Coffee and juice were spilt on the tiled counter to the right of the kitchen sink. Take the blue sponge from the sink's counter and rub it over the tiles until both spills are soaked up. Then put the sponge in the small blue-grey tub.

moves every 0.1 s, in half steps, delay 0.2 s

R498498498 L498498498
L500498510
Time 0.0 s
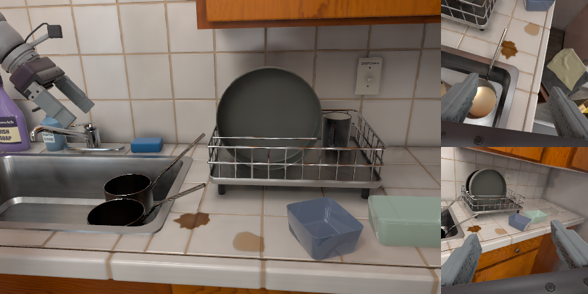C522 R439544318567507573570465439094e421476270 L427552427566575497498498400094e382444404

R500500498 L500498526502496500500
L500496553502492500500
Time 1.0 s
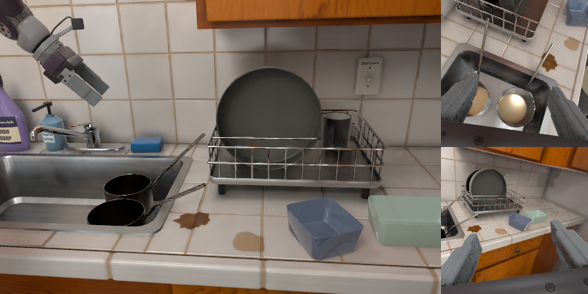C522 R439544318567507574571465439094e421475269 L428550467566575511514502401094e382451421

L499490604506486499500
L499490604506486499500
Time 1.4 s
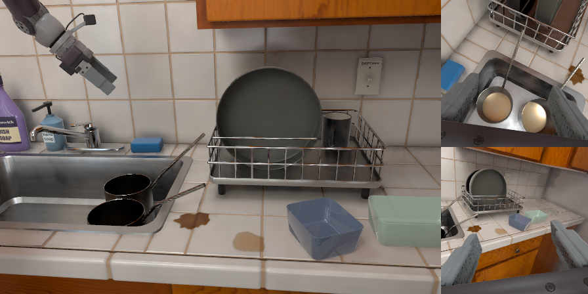C522 R439544318567507574571465439094e421475269 L429549490564574519523505403094e383458430

L500492603506486499500
L500492603508486499500
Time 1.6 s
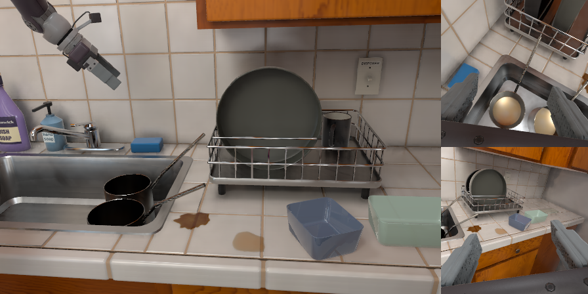C522 R439544318567507574571465439094e421475269 L429548501564574523528506404094e383462435

L499490604508486497500
L498490598506488497500
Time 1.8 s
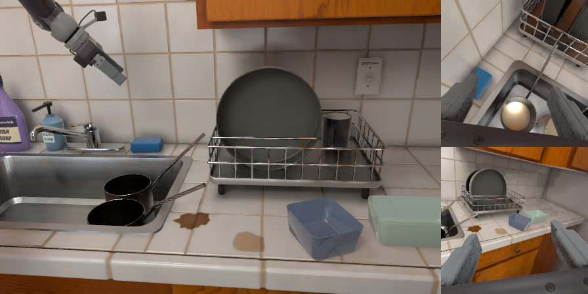C522 R439544318567507574571465439094e421475269 L429548513563573527532507406094e384468440

L498492587506488499500
L498494565506490499500
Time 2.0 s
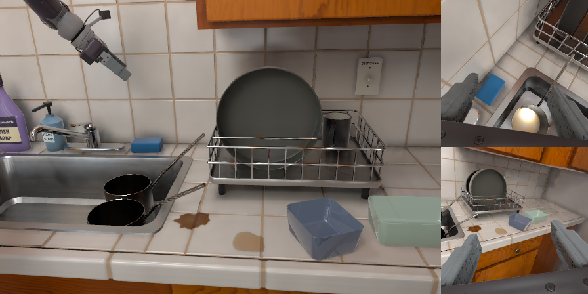C522 R439544318567507574571465439094e421475269 L429547524562572530536508407094e384475445

L500494538504494499500
L499494518504496499500
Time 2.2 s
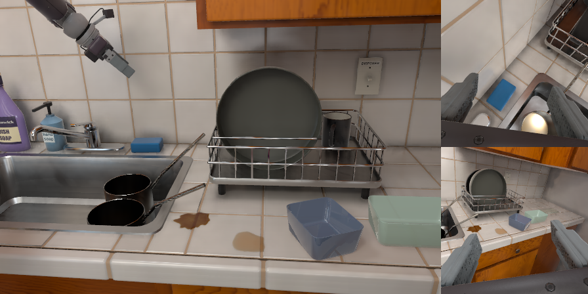C522 R439544318567507574571465439094e421475269 L429547532561572533539509408094e384481448

hold
hold
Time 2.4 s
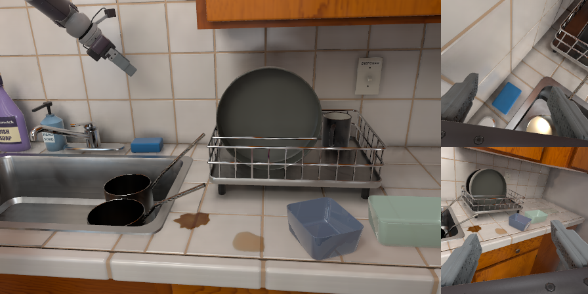C522 R439544318567507573571465439094e421475269 L430547534561572535540510409094e384484449

hold
hold
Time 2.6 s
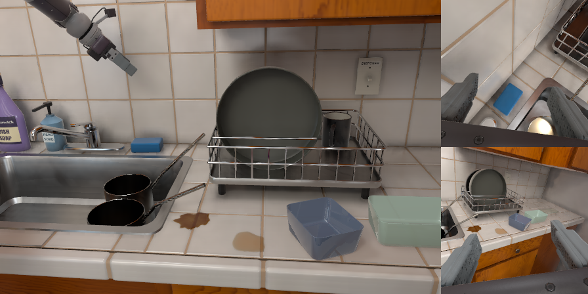C522 R439544318567507573570465439094e421475269 L430546534561571535541511409094e384483449

hold
hold
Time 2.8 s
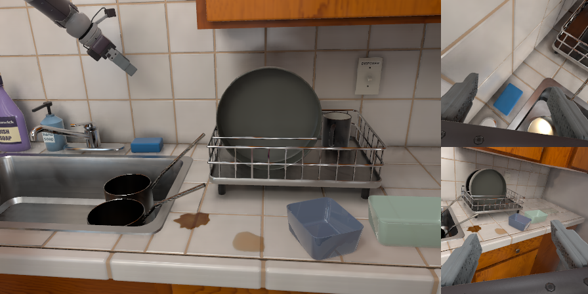C522 R439544318567507573570465439094e421475269 L430546534561571535541511409094e384483449

L499494496
hold
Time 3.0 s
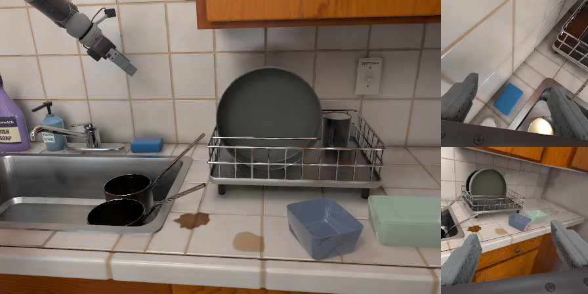C522 R439544318567507573570465439094e421475269 L430547534561571536541511409094e384483449

hold
hold
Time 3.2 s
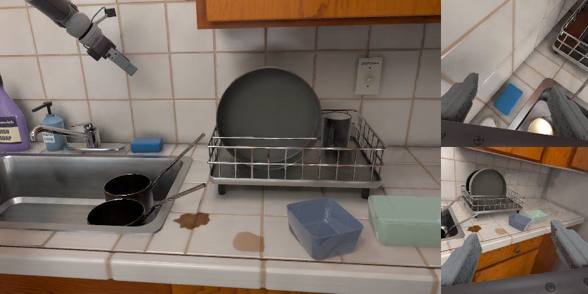C522 R439544318567507573570465439094e421475269 L430546534561571536541511409094e384483449

R500500498 L498498498
R500506498e500508502 L498504498e500510502
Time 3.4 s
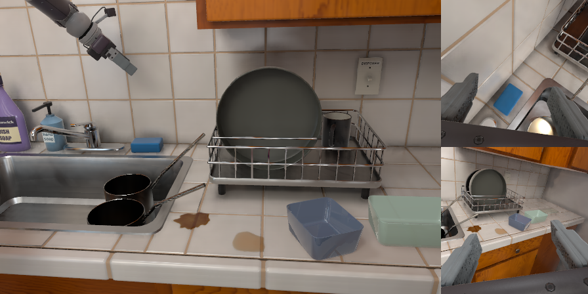C522 R439544318567507573570465439094e421475269 L430546534561571536541511409094e384483449

R498516498e500518502 L497514496e500520502
R497528496e500528502 L499526496e500532502
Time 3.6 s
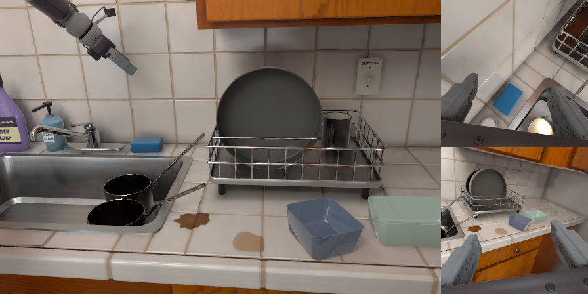C522 R439544318567507574570465439094e421476269 L429547534561571536541511409094e384484449

R499538496e500538502 L500536498e500540502
R500546498e504550501 L500546498e501546504
